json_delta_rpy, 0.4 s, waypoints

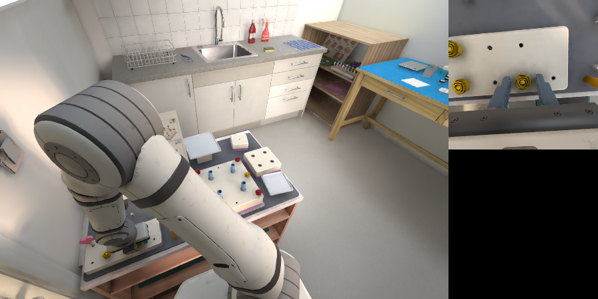R 352 306 50, 21 0 -98, 3 -100 0, 40. Base. Camera 1 121 744, 68 -26 -69, -36 -93 0

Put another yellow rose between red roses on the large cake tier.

{"arm": {"position": {"x": -0.1, "y": 0.0, "z": 0.3}, "rotation": {"roll": 0.2, "pitch": 0.5, "yaw": 0.0}, "grip": 0.20}}
